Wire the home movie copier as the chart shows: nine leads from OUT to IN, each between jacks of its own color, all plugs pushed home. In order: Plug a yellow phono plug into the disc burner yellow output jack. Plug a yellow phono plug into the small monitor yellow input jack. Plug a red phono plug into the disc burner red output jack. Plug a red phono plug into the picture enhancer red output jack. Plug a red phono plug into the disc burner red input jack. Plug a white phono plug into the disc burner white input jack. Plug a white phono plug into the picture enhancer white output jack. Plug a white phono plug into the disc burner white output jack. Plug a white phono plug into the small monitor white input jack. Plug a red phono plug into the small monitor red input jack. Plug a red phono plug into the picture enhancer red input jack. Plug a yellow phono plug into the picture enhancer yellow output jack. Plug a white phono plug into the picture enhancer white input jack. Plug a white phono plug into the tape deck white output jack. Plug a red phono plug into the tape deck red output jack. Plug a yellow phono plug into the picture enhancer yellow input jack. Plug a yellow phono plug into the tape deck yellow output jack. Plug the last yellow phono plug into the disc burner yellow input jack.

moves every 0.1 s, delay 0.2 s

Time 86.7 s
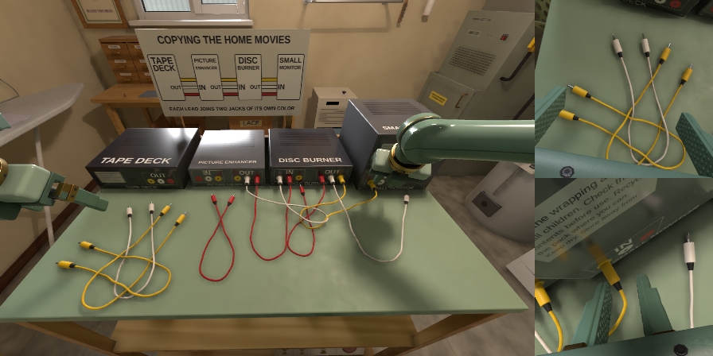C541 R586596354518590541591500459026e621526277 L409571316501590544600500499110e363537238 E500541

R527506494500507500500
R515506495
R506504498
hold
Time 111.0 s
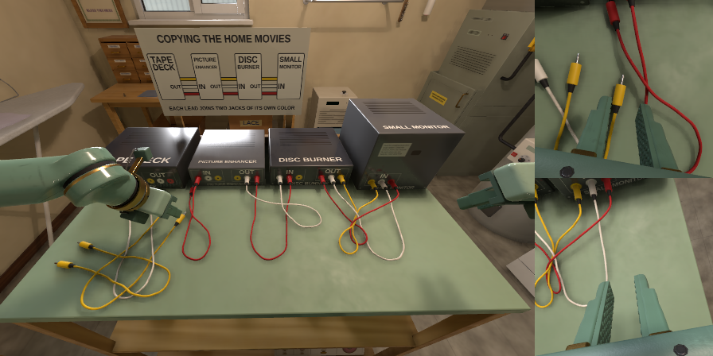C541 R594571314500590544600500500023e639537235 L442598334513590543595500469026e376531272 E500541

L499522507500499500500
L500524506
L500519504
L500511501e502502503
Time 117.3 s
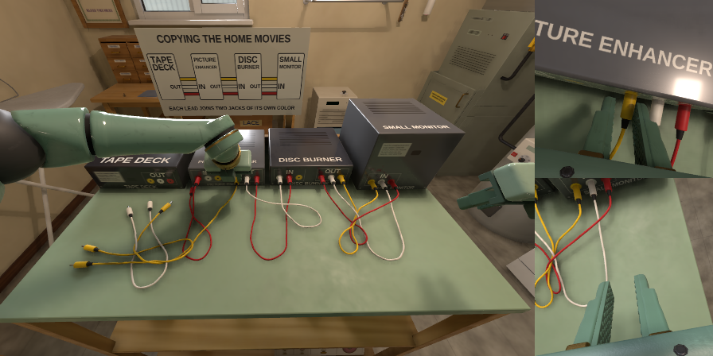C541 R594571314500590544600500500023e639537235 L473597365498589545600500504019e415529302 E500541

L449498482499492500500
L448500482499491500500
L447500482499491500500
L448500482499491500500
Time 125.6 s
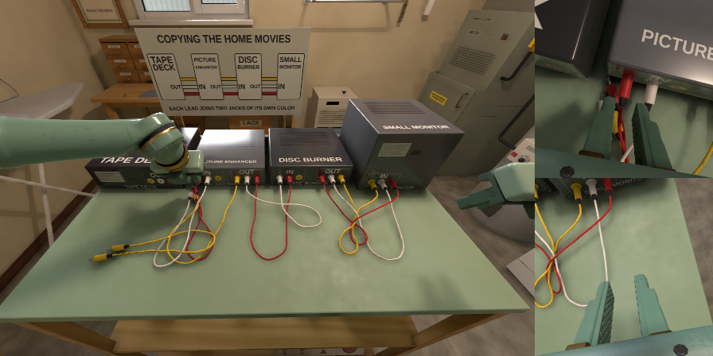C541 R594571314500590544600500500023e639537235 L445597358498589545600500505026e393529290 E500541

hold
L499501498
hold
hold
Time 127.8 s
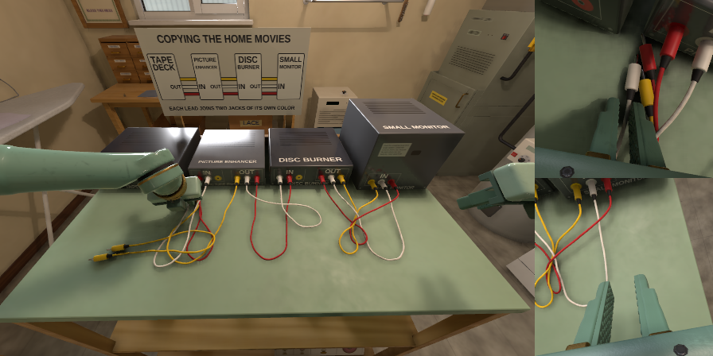C541 R594571314500590544600500500023e639537235 L445608350492590544598500518003e392534290 E500541

hold
hold
hold
hold
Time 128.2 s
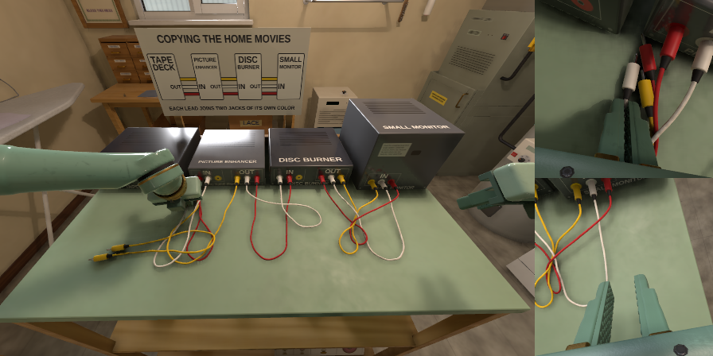C541 R594571314500590544600500500023e639537235 L445608350492590544598500518003e392534290 E500541

hold
hold
hold
L496499497
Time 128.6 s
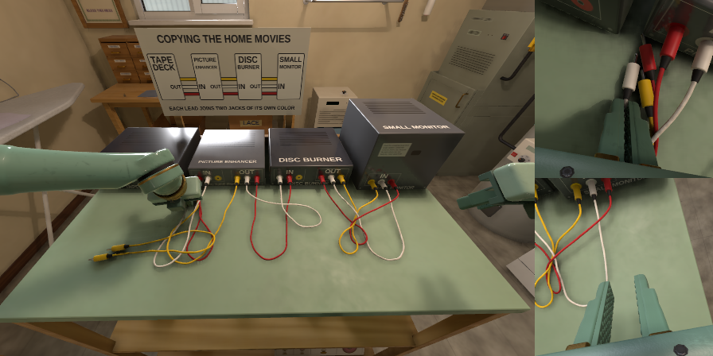C541 R594571314500590544600500500023e639537235 L445608350492590544598500518003e392534290 E500541

L490500495500499500500
L482500492500496500500
L476501490500493500500
L472501489500490500500
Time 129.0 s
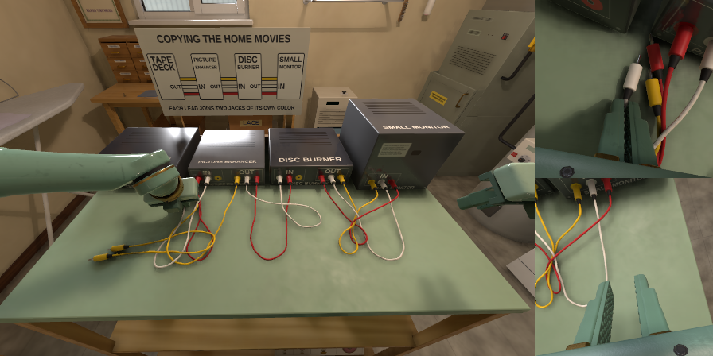C541 R594571314500590544600500500023e639537235 L441609349491590544598500520003e389534287 E500541

L473501490500489500500
L478500492500490500500
L485500495500493500500
L493500498
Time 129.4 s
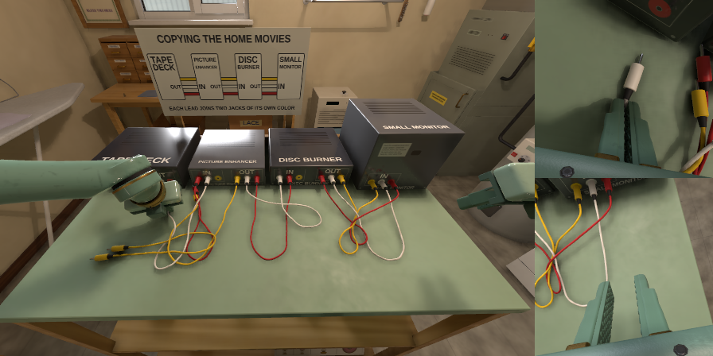C541 R594571314500590544600500500023e639537235 L429609344485589542594500535003e383534282 E500541

L498500499500499501519
hold
hold
hold
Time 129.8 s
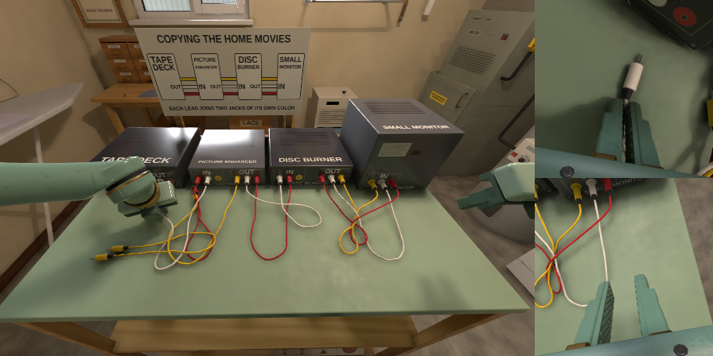C541 R594571314500590544600500500023e639537235 L428609344483589542593500537022e383534281 E500541

L500499500500500500504
L500494499
L500487499
L501479498
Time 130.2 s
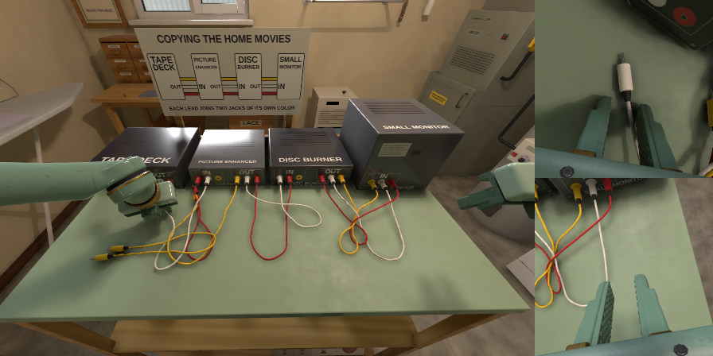C541 R594571314500590544600500500023e639537235 L428608344483589542593500537026e383534281 E500541

L501473497
L501476497
L500483498
L500491499
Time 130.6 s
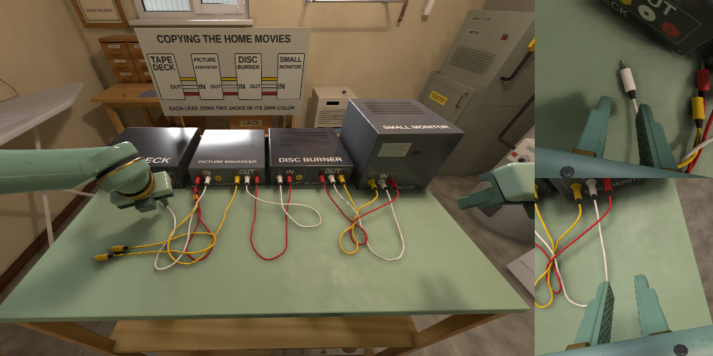C541 R594571314500590544600500500023e639537235 L429599343483589542593500537026e381530279 E500541

hold
hold
hold
hold
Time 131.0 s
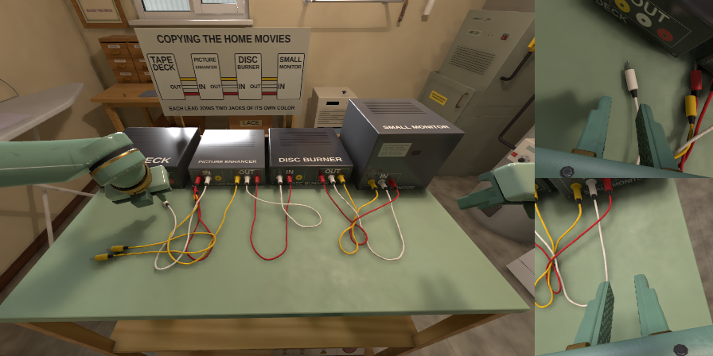C541 R594571314500590544600500500023e639537235 L429597343483589542593500537026e381529279 E500541

L499500503498494499496
L498502506496488498500
L498504511495482496500
L498505513494478496500
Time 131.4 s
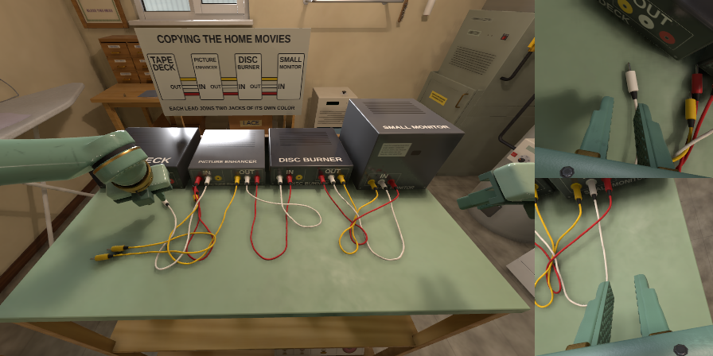C541 R594571314500590544600500500023e639537235 L428597344481591538590500544022e383528281 E500541

L498510514494480497500
L498515513496484498500
L498520510498491498500
L499520507
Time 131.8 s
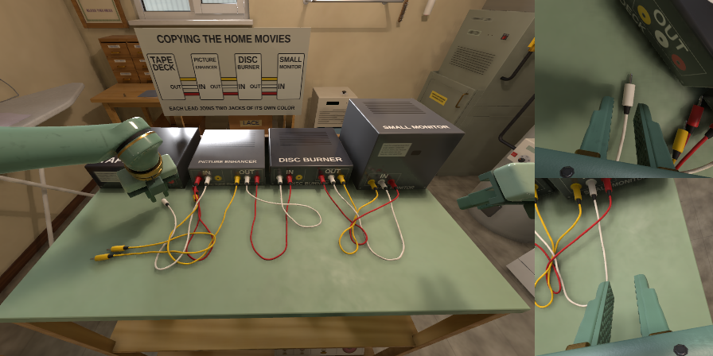C541 R594571314500590544600500500023e639537235 L427602350477594524574500567022e390531288 E500541

L499516503
L500510501
L500505499
L500501499500500500478
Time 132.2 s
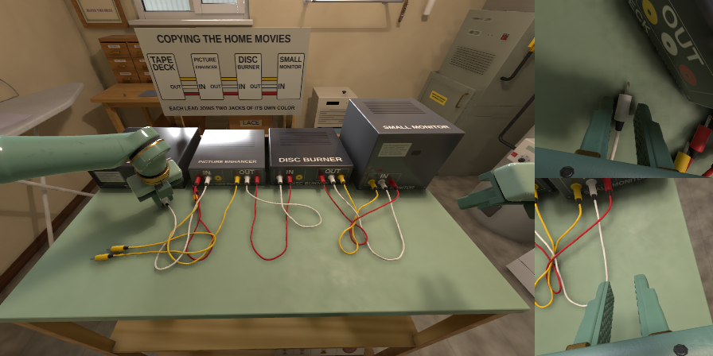C541 R594571314500590544600500500023e639537235 L427609352478595523572500569022e391535290 E500541

hold
hold
hold
hold
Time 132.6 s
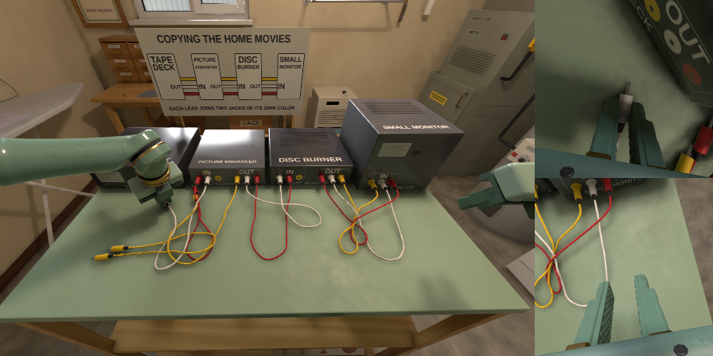C541 R594571314500590544600500500023e639537235 L427609352478595523572500569011e391535290 E500541

hold
L500494500501501500500
L499489501501502500500
L496482502501507501500
L493479504501513501500
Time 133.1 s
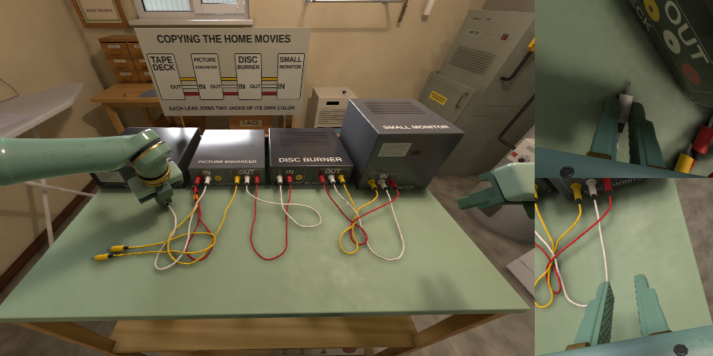C541 R594571314500590544600500500023e639537235 L427607352478595524573500568011e391534289 E500541

L492483506502519501500
L492490507504524502500
L493495506505527502500
L493498506504527501500
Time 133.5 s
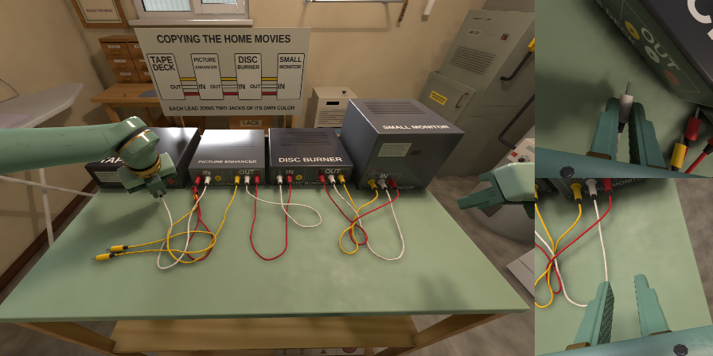C541 R594571314500590544600500500023e639537235 L425601354482594530586500552011e386531285 E500541

L493501506504526501500
L493503506504524501500
L494503504503518500500
L495503503502512500500
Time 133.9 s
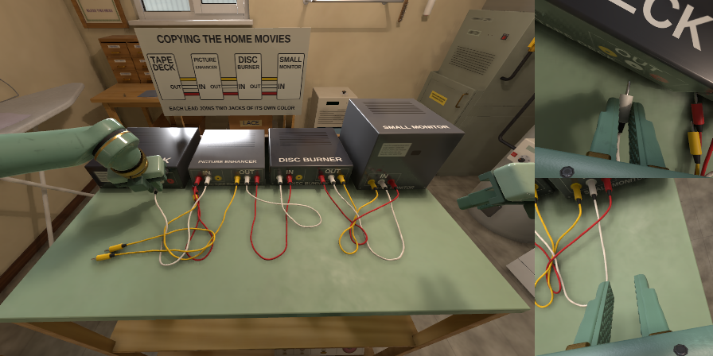C541 R594571314500590544600500500023e639537235 L421600357495591542599500511011e381533279 E500541

L497502502501506500500
hold
hold
hold
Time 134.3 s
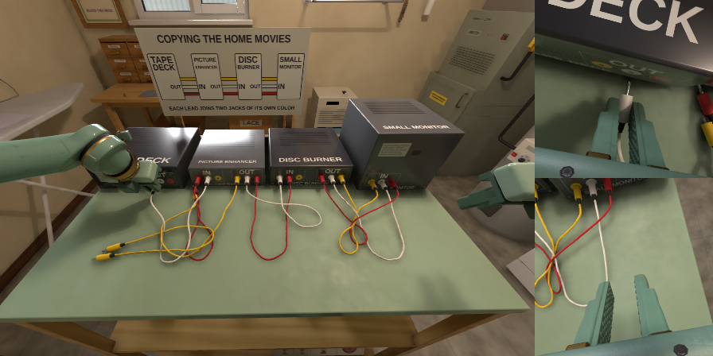C541 R594571314500590544600500500023e639537235 L420601358500590543600500500011e379534277 E500541

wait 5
L500500499
L500500500501501500500
L500501502
L500501505
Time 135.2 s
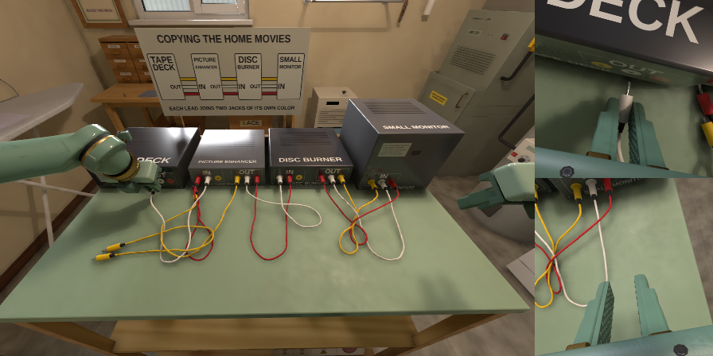C541 R594571314500590544600500500023e639537235 L420602358500590544600500500011e379534277 E500541

L500500506501500500500
L500499506
L500499506
L500499506
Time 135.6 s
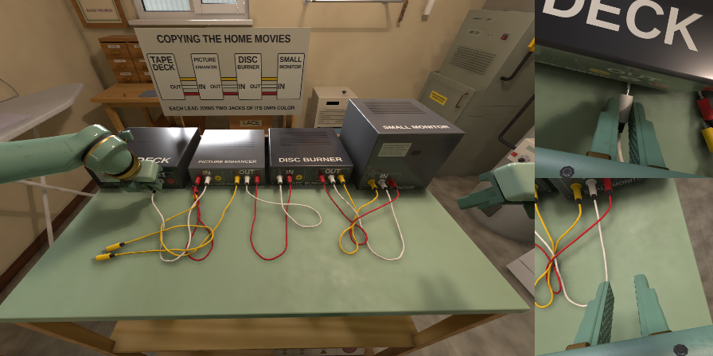C541 R594571314500590544600500500023e639537235 L420602360500589545600500499011e380534278 E500541

L500499506
L500499507501500500500
L500500508502500500500
L500500508
